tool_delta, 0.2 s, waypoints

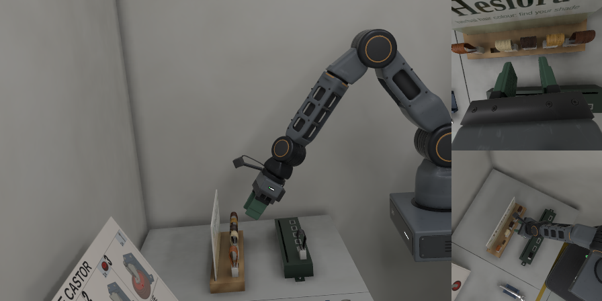R 28 464 1313, -59 81 -3, -6 -1 100, 39. Camera 602, -2 22 98, 100 10 0

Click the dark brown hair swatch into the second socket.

R502504502496503507500
